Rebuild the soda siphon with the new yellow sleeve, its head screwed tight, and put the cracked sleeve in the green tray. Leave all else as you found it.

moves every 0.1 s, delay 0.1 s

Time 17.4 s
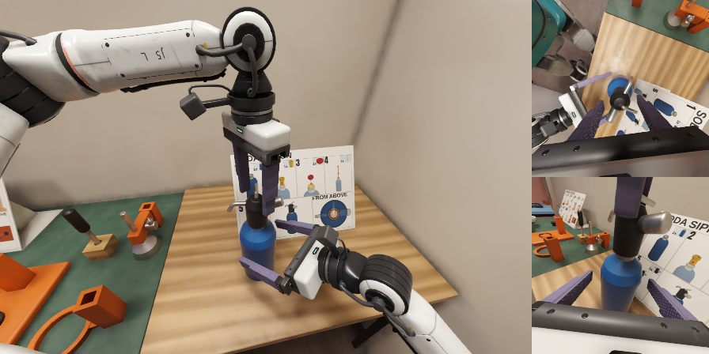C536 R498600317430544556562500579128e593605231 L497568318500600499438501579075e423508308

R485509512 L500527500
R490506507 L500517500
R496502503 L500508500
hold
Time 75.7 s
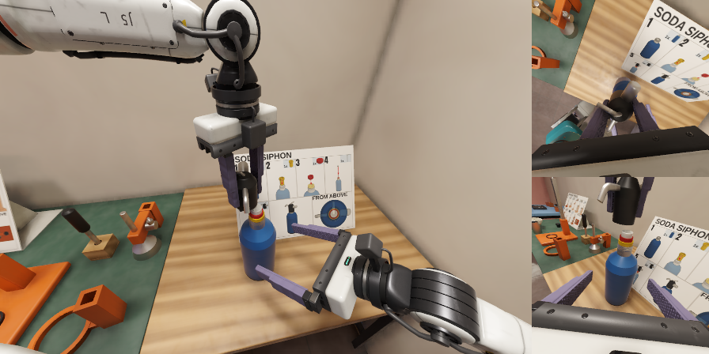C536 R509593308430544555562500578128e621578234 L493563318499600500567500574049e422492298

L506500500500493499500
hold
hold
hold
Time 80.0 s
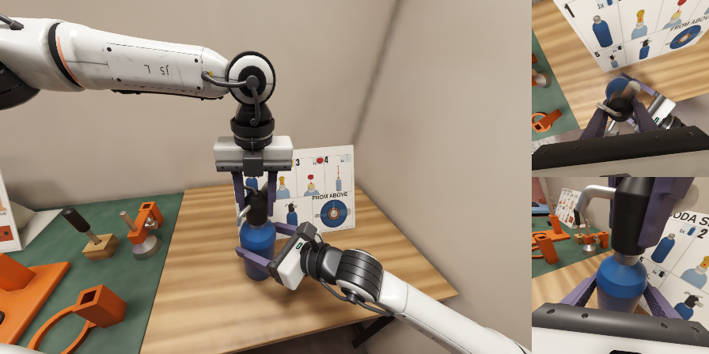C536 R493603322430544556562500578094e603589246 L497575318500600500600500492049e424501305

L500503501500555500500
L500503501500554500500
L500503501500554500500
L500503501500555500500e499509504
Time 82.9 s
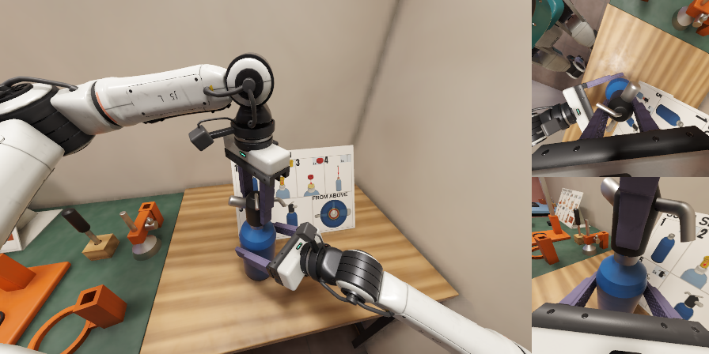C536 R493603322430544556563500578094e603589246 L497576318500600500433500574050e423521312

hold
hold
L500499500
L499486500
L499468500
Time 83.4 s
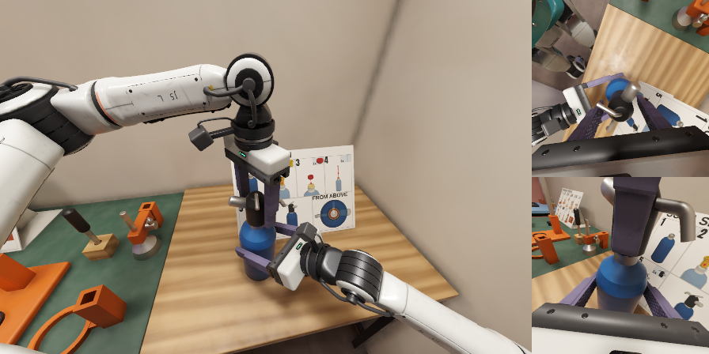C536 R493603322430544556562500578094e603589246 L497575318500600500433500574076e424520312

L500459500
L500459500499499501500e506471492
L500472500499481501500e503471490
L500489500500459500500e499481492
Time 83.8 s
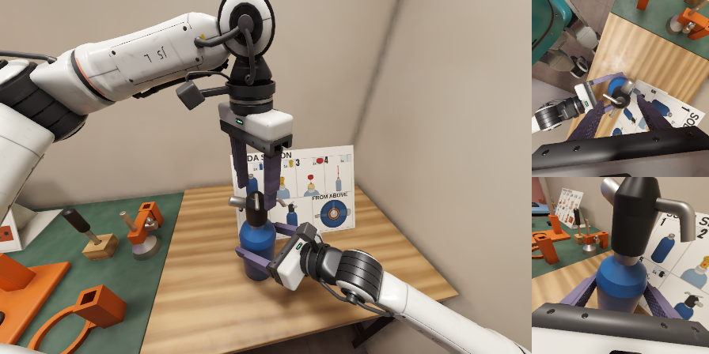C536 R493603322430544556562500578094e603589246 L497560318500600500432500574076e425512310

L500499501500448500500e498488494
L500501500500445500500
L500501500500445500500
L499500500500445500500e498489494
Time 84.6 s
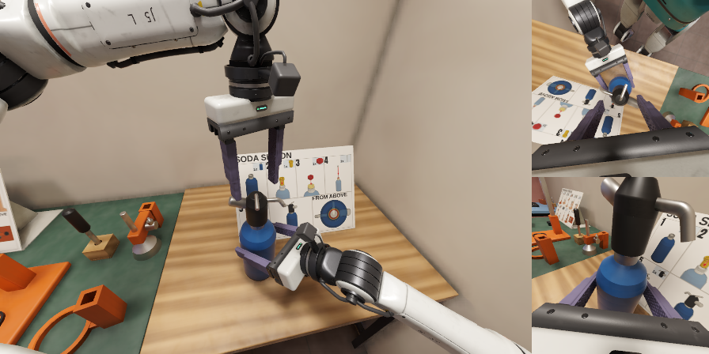C536 R493603322430544556562500578094e603589246 L497557318500600500425500433076e425501305

L500500500501445500500
L500500500500445500500e500487491
L500500501500445499500
L500500501500445500500
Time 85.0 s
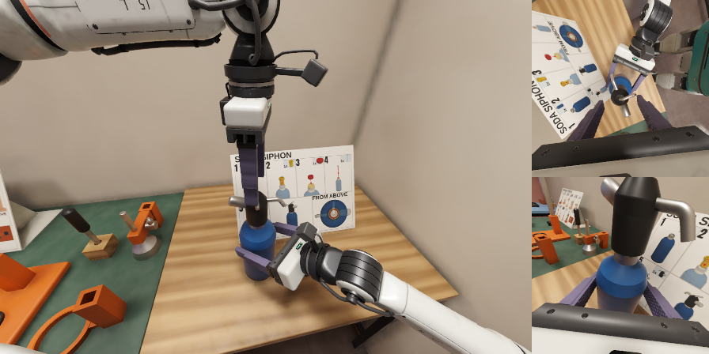C536 R493603322430544556562500578094e603589246 L497557318499600500500500400076e425495301

L500500500500446500500
L501500500500446500500
L500500500500445500500
L500500500501445500500
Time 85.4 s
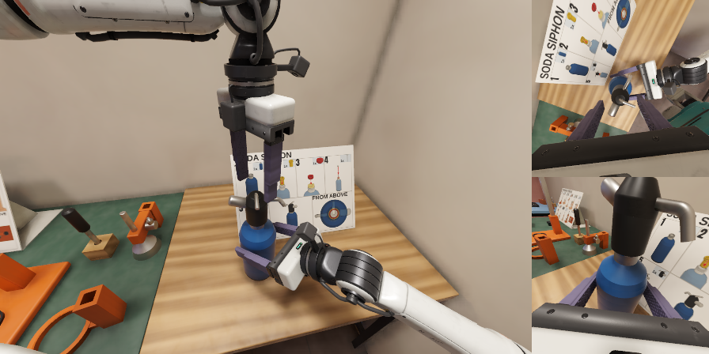C536 R493603322430544556562500578094e603589246 L497557318500600500574500433076e425490298

L499500500501445500500
L500500501500445500500e505485487
L500500500500446500500
L500500500500446500500
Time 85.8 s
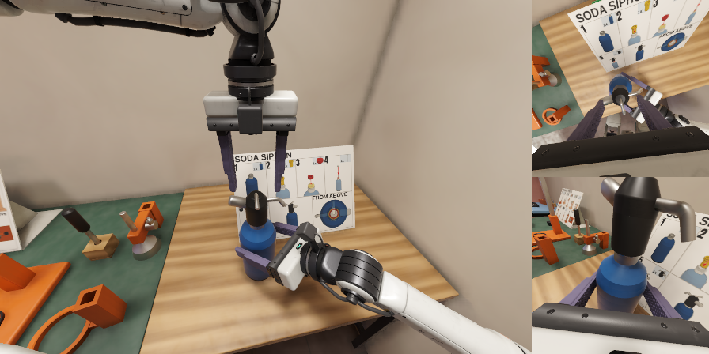C536 R493603322430544556562500578094e603589246 L497557318500600500599500511076e427485293

L500500500500445500500e502495495
L500501501500447500500
L499516501500464500500
L500533500500486500500
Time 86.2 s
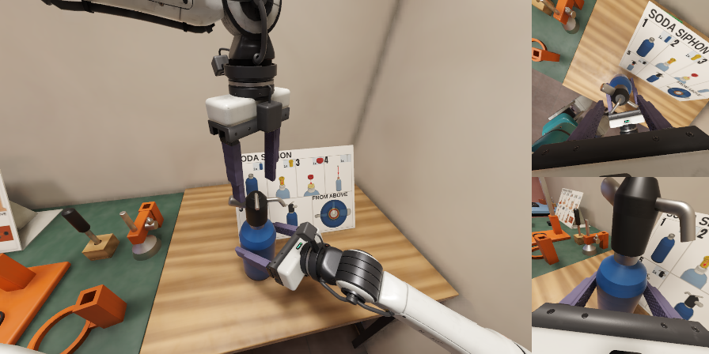C536 R493603322430544556562500578094e603589246 L497557318500600500559500581076e429481289

L500542500e501513515
L500542500500500500460e498519520
L500527499500501500460e497515515
L500510500500501500460
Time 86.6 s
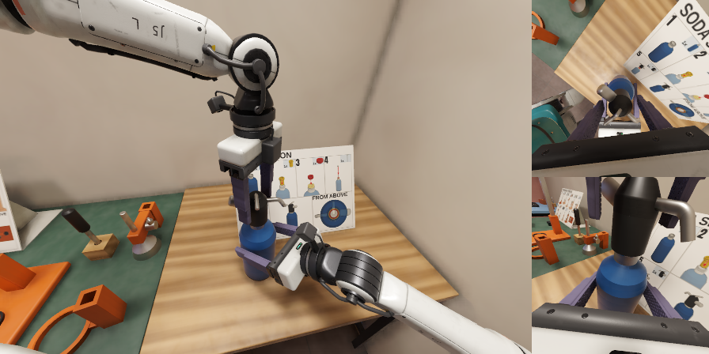C536 R493603322430544556562500578094e603589246 L497573318500600500548500587076e429486294

hold
L500500500500500500460
L500500500500500500460
L500500500500501500490
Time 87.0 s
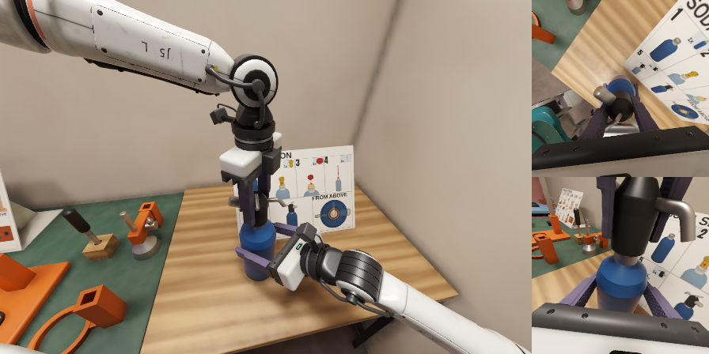C536 R493603322430544556562500578094e603589246 L497576318500600500549500587049e429487296

L500500500500519500490
L500500500500542500490
L500500500500553500500
L500500500500555500500
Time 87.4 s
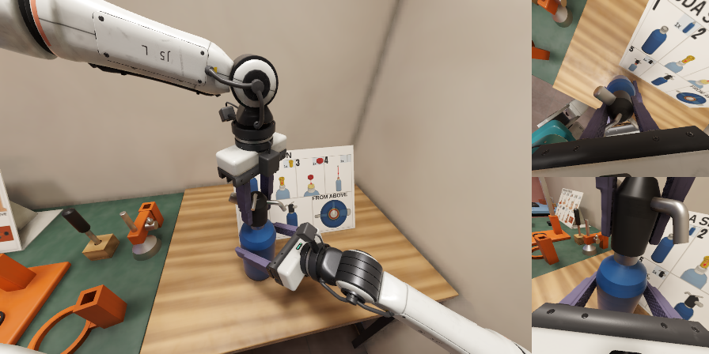C536 R493603322430544556562500578094e603589246 L497576318500600500574500568049e428490298

L500500500500556500500e494514508
L500500500499556500500
L500500500499556500500
L500500500500556500500e496512507
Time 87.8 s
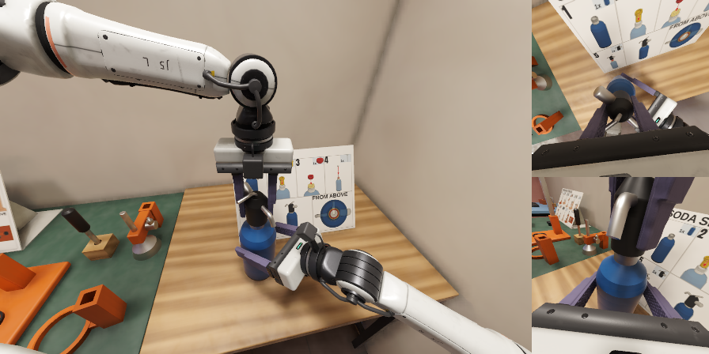C536 R493603322430544556562500578094e603589246 L497576318500600500599500489049e425496302

L500500500500556500500
L500500500499556500500
L500500500499556500500e498510505
L500500500500556500500
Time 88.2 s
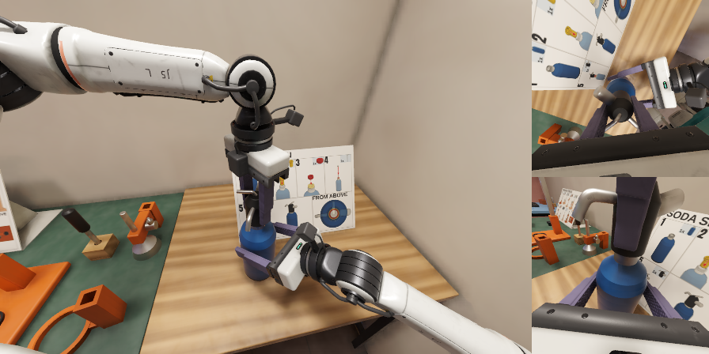C536 R493603322430544556562500578094e603589246 L497576318500600500557500418049e424503305

L500500500500556500500
L500500500499556500500
L500500500499556500500e500509504
L500500500500556500500
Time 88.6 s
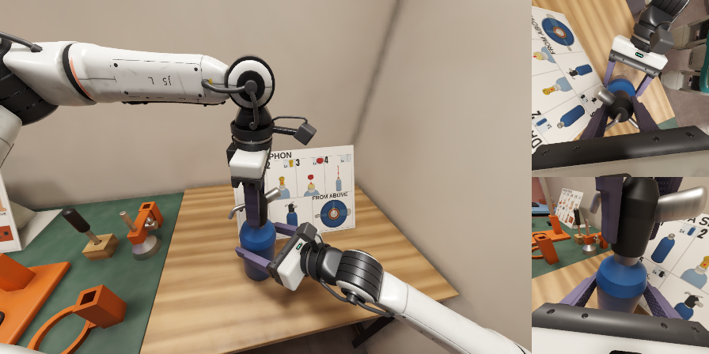C536 R493603322430544556562500578094e603589246 L497576318500600500475500403049e423508308

L500500500500556500500
L500500500500556500500
L500500500500556501500e501509504
L500500500500556501500
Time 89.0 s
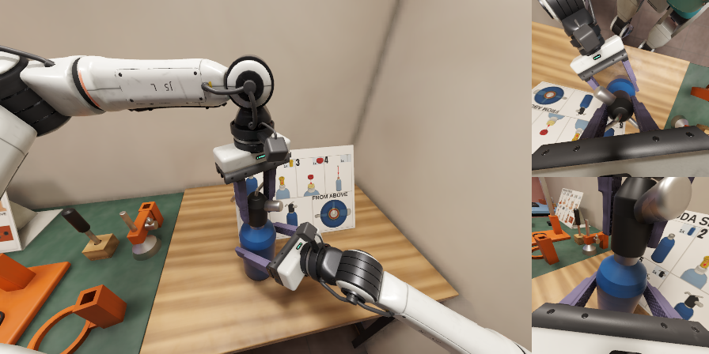C536 R493603322430544556562500578094e603589246 L497576318500600500410500456049e422512309

L500500500500556500500e501505502
L500500500500554500500
L500500500500537501500
hold
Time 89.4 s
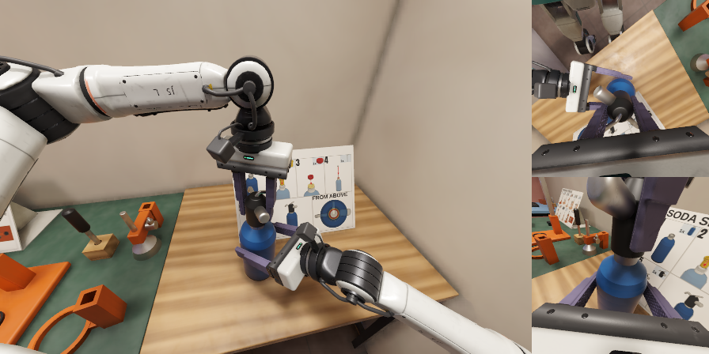C536 R493603322430544556562500578094e603589246 L497577318500600500407500538049e423516311

L500499500500502500500
hold
L500499500500500500527
hold
hold
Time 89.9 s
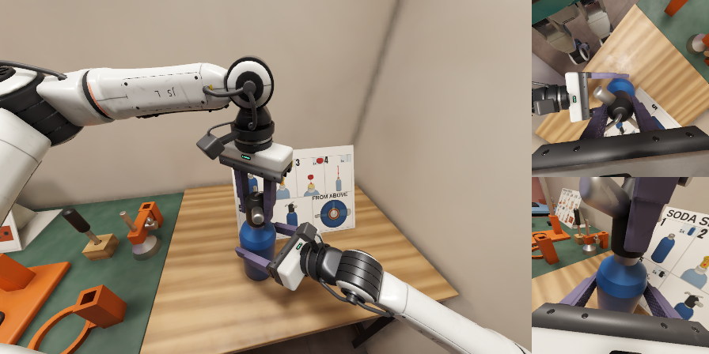C536 R493603322430544556562500578094e603589246 L497577318500600500413500549049e423516311

hold
hold
hold
L500500500
L500486500
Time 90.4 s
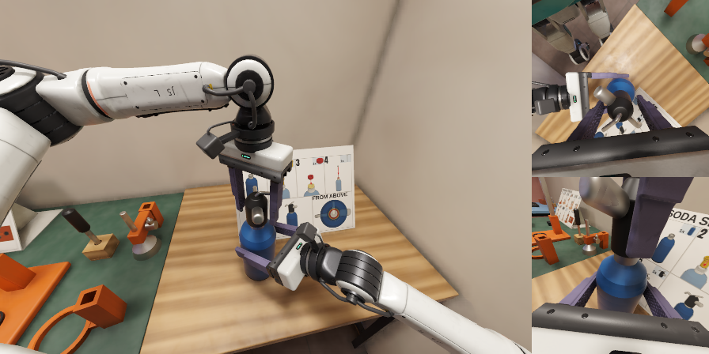C536 R493603322430544556562500578094e603589246 L497576318500600500413500549076e423516311

L500467500
L500458500
L500459500500499501500
L499473500500481501500e504483494
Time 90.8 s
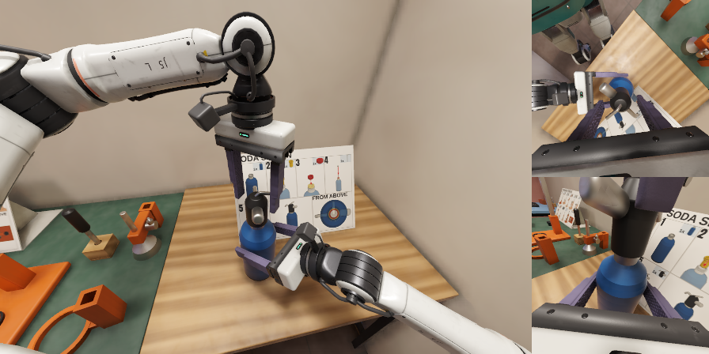C536 R493603322430544556562500578094e603589246 L497564318500600500413500549076e424512310

L500490500500457500500e500485493
L500499501500445500500e498487493
L500501501500443500500
L500500500500443500500
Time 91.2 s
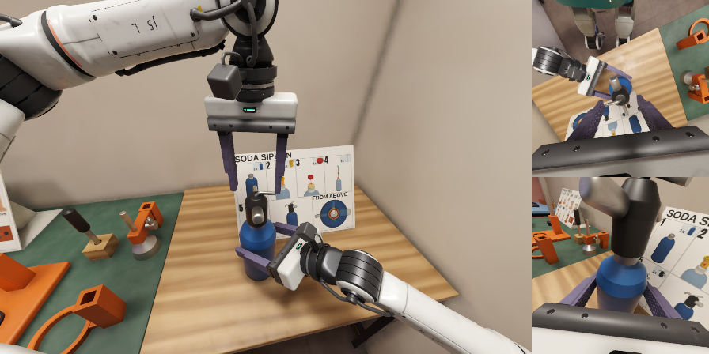C536 R493603322430544556562500578094e603589246 L497557318500600500400500497076e425505307

L500500500500442500500e499488493
L500500500500442500500
L500500500500443500500
L500500500500443500500e499487491
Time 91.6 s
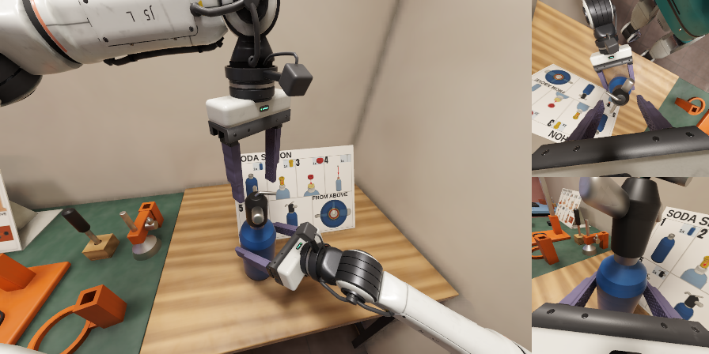C536 R493603322430544556562500578094e603589246 L497557318499600500439500421076e425500304

L500500501501442500500
L500500500501442500500
L500500500500443499500e500486490
L500500501500443500500
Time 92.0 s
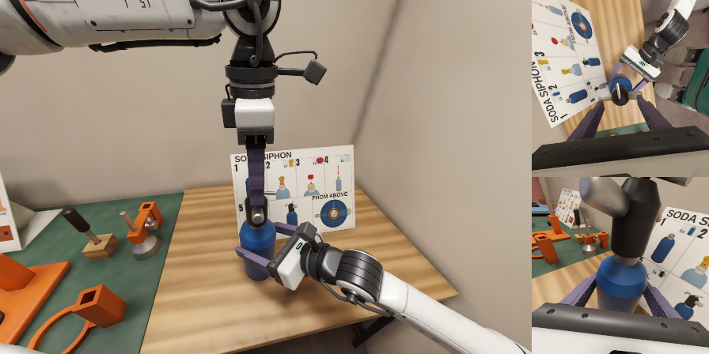C536 R493603322430544556562500578094e603589246 L497557318499600500532500405076e425492299

L500500500500443500500
L500500500500443500500e503485488
L499500500500443500500
L500500500501442500500
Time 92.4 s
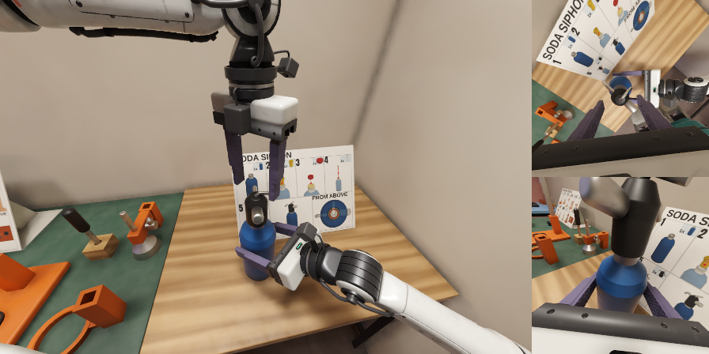C536 R493603322430544556562500578094e603589246 L497557318500600500589500454076e426488296

L500501500501442500500
L500500501500443500500
L500501501500445500500e505492492
L500515500500462500500
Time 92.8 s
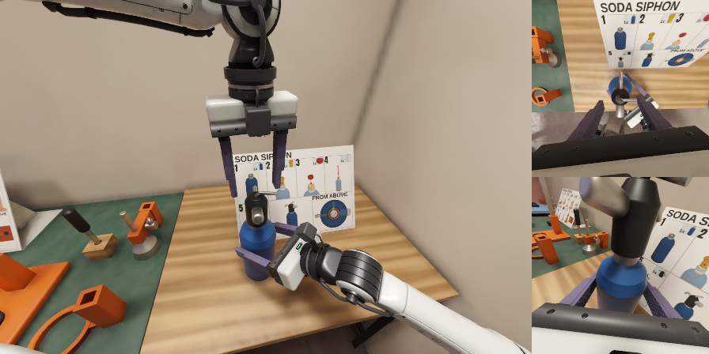C536 R493603322430544556562500578094e603589246 L497557318500600500592500539076e428482290

L500533500500485500500
L499542500e500515516
L500542500500501500460e498519520
L500527500500501500460
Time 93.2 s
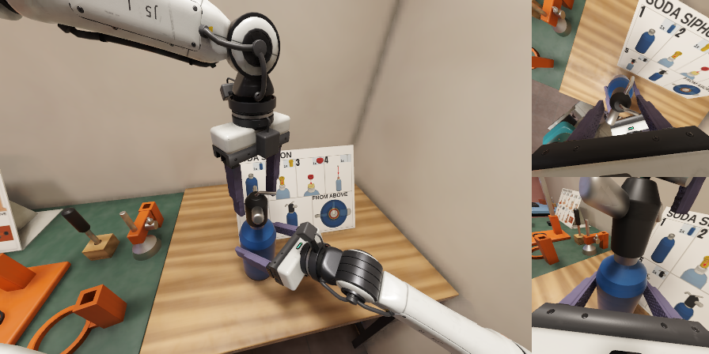C536 R493603322430544556562500578094e603589246 L497569318500600500573500568076e429484293

L500510500500500500460
L500501500500500500460
L500500500500500500490
L500500500500500500490
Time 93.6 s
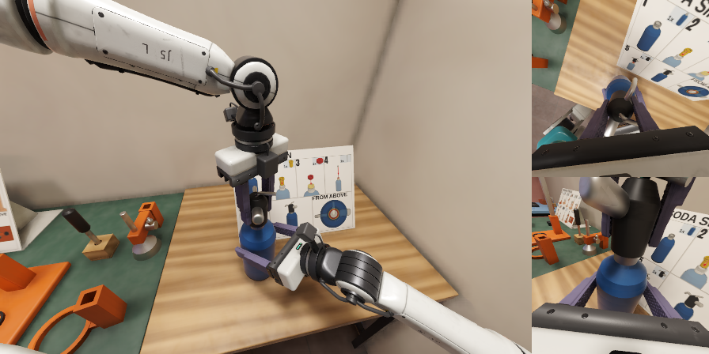C536 R493603322430544556562500578094e603589246 L497577318500600500573500568049e429487296

L500500500500502500490
L500500500500520500500
L500500500500542500500
L500500500500553500500
L500500500499555500500
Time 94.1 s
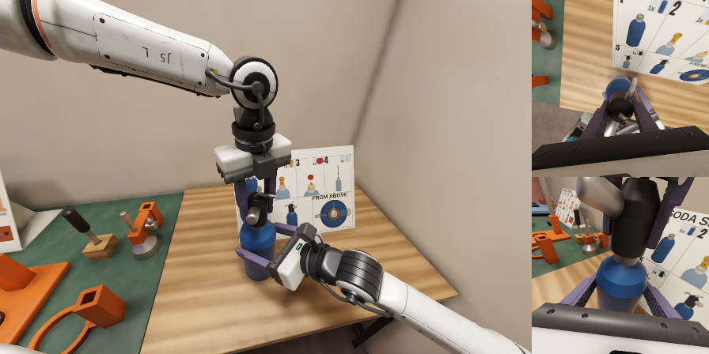C536 R493603322430544556562500578094e603589246 L497577318500600500591500541049e428490298

L500500500499556500500e494514508
L500500500499556500500
L500500500499556500500
L500500500499556500500e497512507
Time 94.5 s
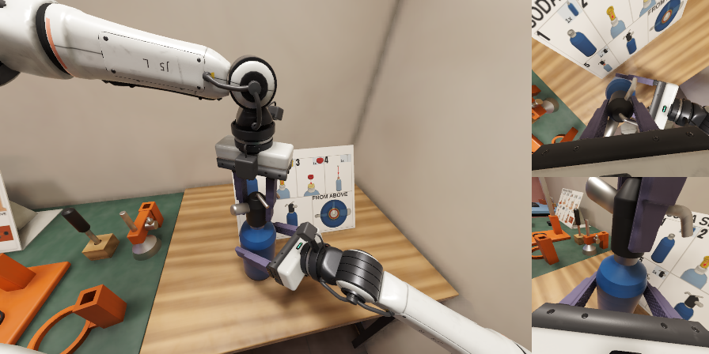C536 R493603322430544556562500578094e603589246 L497576318500600501591500459049e425496302

L500500500499556500500
L500500500499556500500
L500500500500556500500
L500500500500556500500e499510505
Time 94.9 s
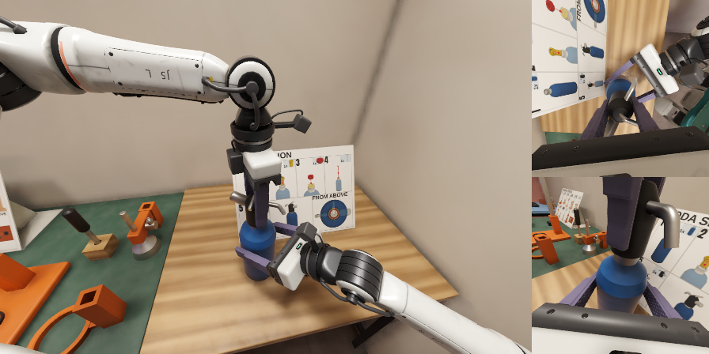C536 R493603322430544556562500578094e603589246 L497577318500600500528500404049e423503305

L500500500500556500500
L500500500500556500500
L500500500500556500500e501509504
L500500500500556500500
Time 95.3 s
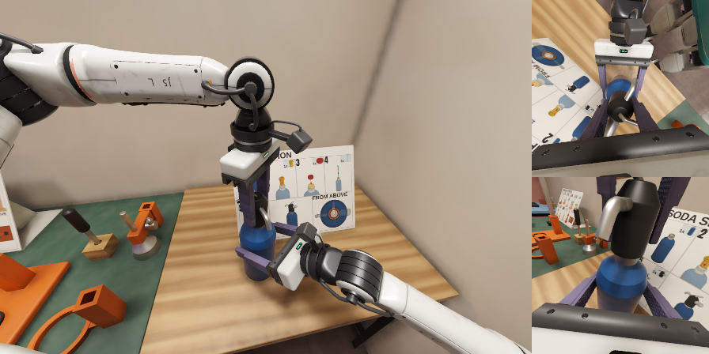C536 R493603322430544556562500578094e603589246 L497577318500600500446500416049e423508308

L500500500500556501500
L500500500500556501500
L500500500500556500500e501507503
L500500500500556500500
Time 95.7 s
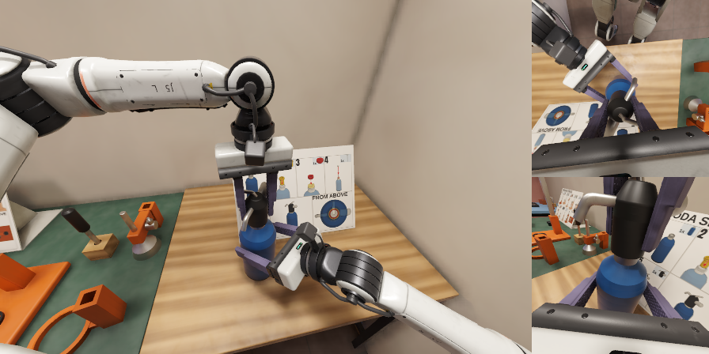C536 R493603322430544556562500578094e603589246 L497577318500600500401500486049e423513310

L500500500500556500500
L500500500500554500500
L500500500500536500500e501503501
L500500500500514500500
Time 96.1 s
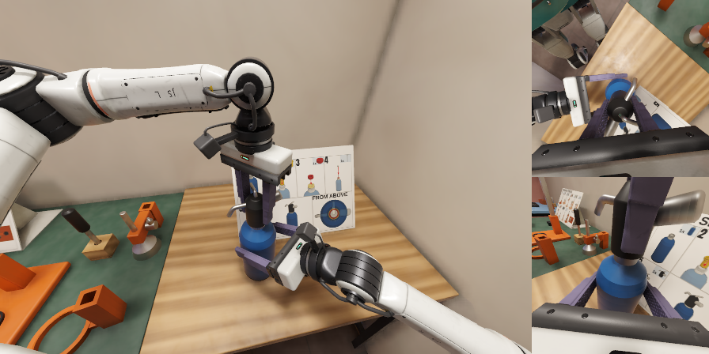C536 R493603322430544556562500578094e603589246 L497577318500600500424500565049e423517311

hold
hold
L500500500500500500527
hold
hold
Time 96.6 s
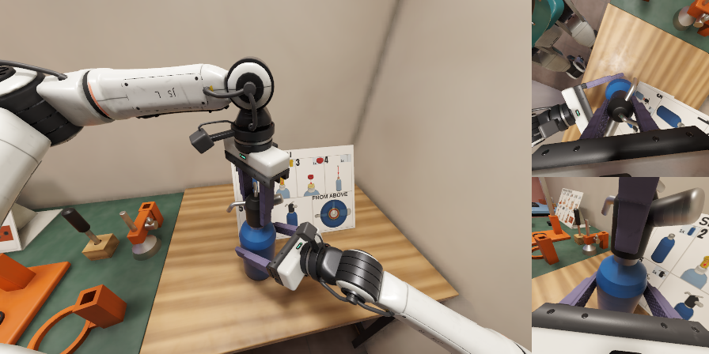C536 R493603322430544556562500578094e603589246 L497577318500600500432500574049e423516311

hold
hold
hold
L500493500
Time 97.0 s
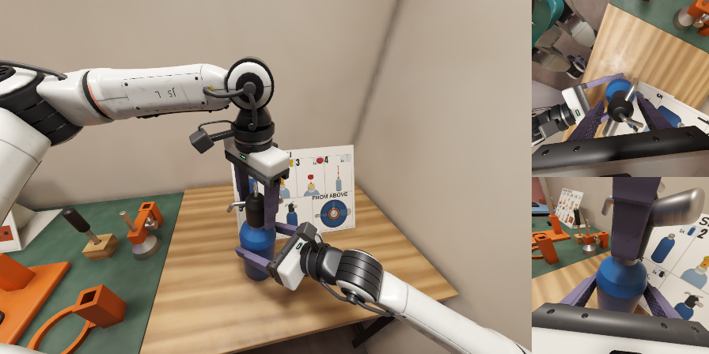C536 R493603322430544556562500578094e603589246 L497577318500600500432500574076e423516311

L500476500
L500461500
L500457500
L500465500500491501500
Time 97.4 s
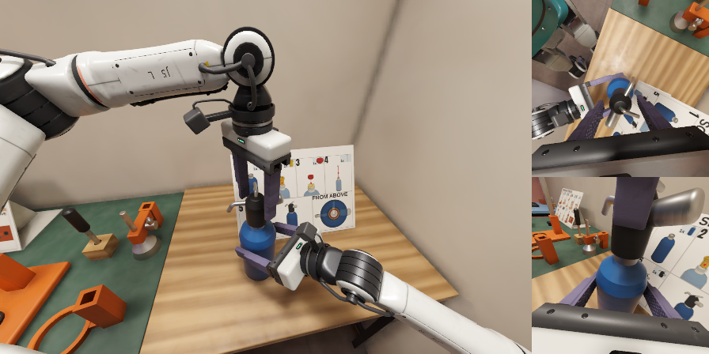C536 R493603322430544556562500578094e603589246 L497567318500600500432500574076e424512310

L500482500500470501500e503484494
L500496501500453500500e499486494
L500500501500446500500e498488494
L500500500500445500500
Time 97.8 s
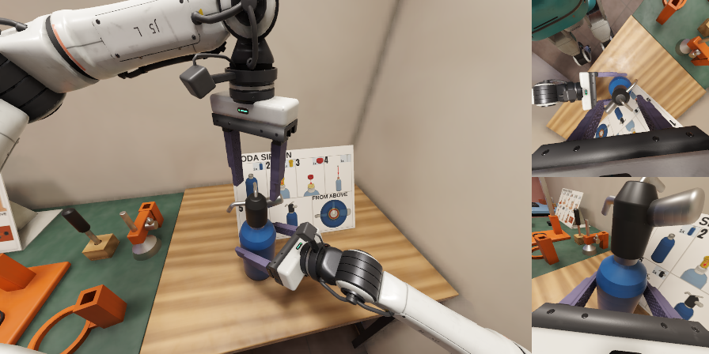C536 R493603322430544556562500578094e603589246 L497558318500600500409500541076e425506307

L500501500500445500500
L499501501500445500500e498489493
L500500500500445500500
L500499500500445500500
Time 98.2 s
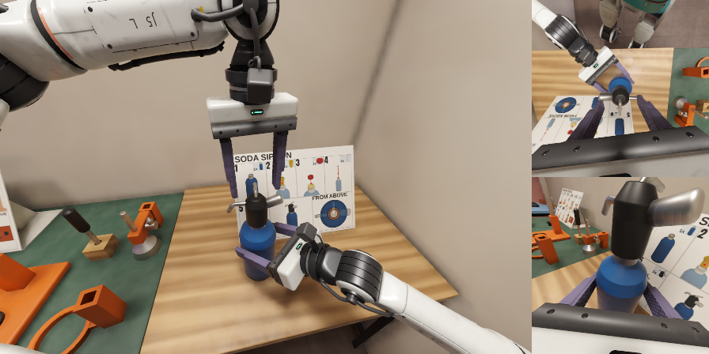C536 R493603322430544556562500578094e603589246 L497558318499600500409499459076e424501305

L500500500500446500500e499487492
L500500501501446500500
L500500500501445500500
L500500500500445500500e501487490
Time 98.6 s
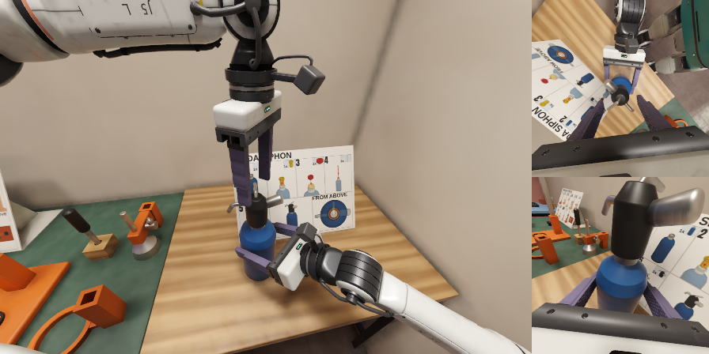C536 R493603322430544556562500578094e603589246 L497558318499600500469500405076e425496301

L500500500500446499500
L500500500500446500500
L500500500500445500500e503485489
L500500501501445500500
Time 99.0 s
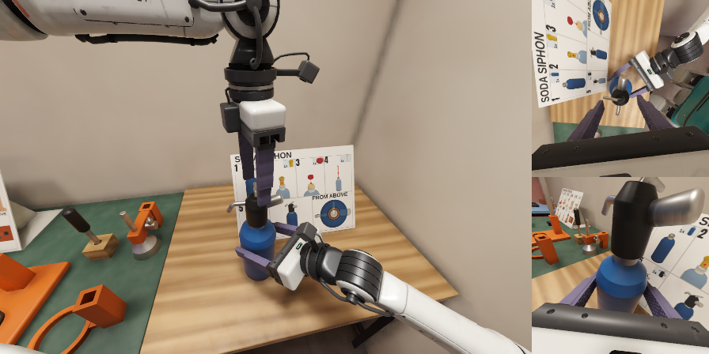C536 R493603322430544556562500578094e603589246 L497558318500600500550500413076e425490298

L500500500501445500500
L500501500500445500500e506486487
L500500500500446500500
L500499500500446500500e503493493
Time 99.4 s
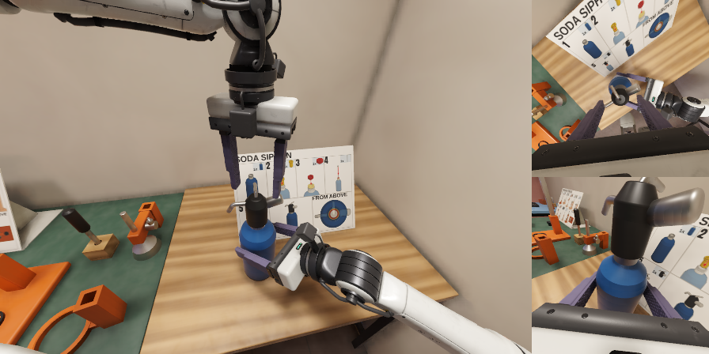C536 R493603322430544556562500578094e603589246 L497558318500600500598500480076e428484292

L500500501500445500500e501498498
L500501501500445500500e501499499
L500500500500446500500e500499499
L500507500500454500500e498504505
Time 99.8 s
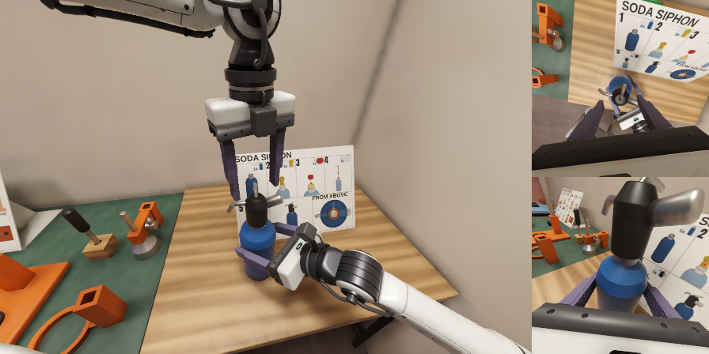C536 R493603322430544556562500578094e603589246 L497558318500600500581500559076e429481290

L500524500500475500500e498511511
L500539500
L499543500
L500535500500500500460
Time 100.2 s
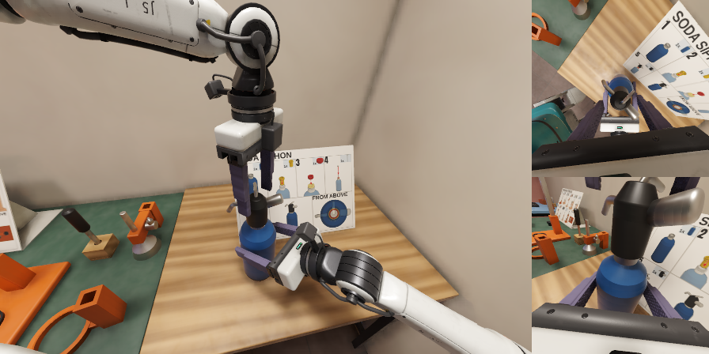C536 R493603322430544556562500578094e603589246 L497567318500600500549500587076e428485293

L500518500500500500460
L500505500500501500460
L500500500500500500460
L500500500500500500490
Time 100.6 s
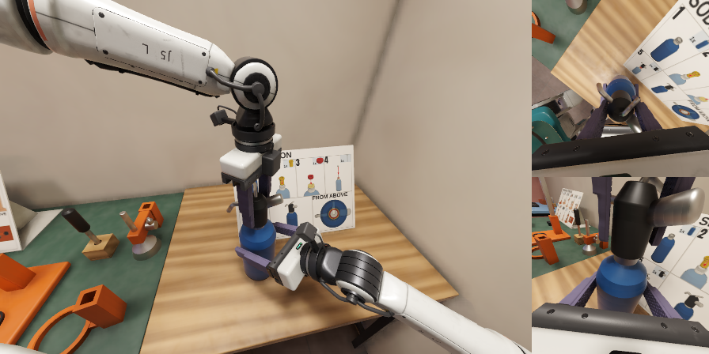C536 R493603322430544556562500578094e603589246 L497577318500600500549500587049e429487296

L500500500500500500490
L500500500500509500490
L500500500500531500500
L500500500500549500500
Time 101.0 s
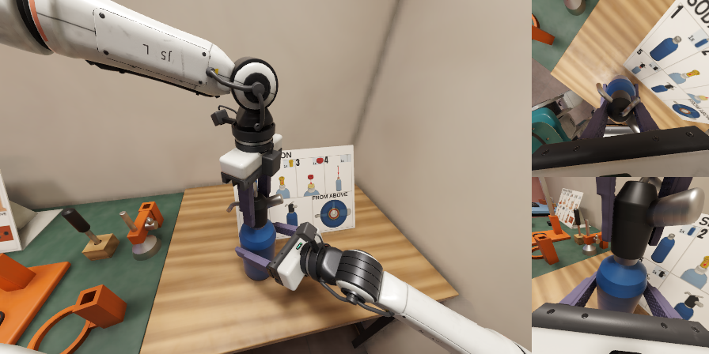C536 R493603322430544556562500578094e603589246 L497577318500600500553500584049e429488296

L500500500500555500500
L500500500500555500500e494513509
L500500500500555500500
L500500500500556500500
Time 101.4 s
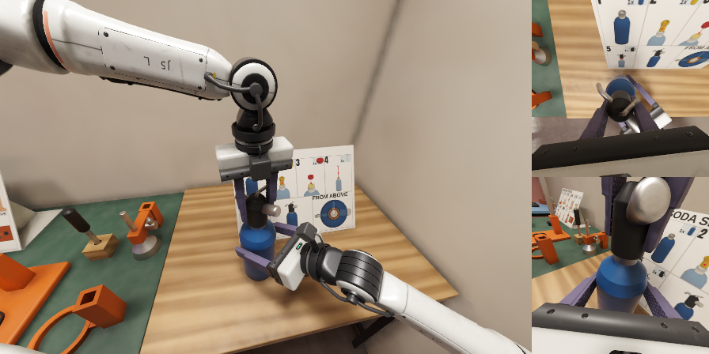C536 R493603322430544556562500578094e603589246 L497577318500600500598500521049e426494301

L500500500499556500500e496513507
L500500500499556500500
L500500500500556500500
L500500500499556500500e498511506
